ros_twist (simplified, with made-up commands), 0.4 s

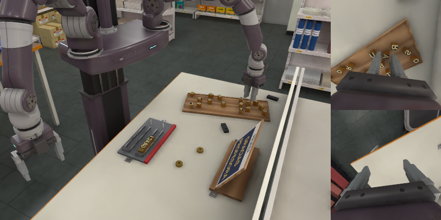R 294 -520 174, -1 1 -100, 0 100 1, 94. L 465 390 57, -1 -1 -100, 98 -21 -1, 29. Base. Camera 945 -686 751, -57 59 -57, 73 69 -2

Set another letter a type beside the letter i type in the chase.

right_twist: {linear: {x: 0.000, y: 0.000, z: 0.000}, angular: {x: 0.00, y: 0.00, z: 0.00}}
right_gripper: {position: 0.094}
left_twist: {linear: {x: 0.005, y: 0.004, z: -0.006}, angular: {x: 0.01, y: 0.01, z: -0.06}}
left_gripper: {position: 0.029}
cmd_vel: {linear: {x: 0.000, y: 0.000}, angular: {z: 0.000}}
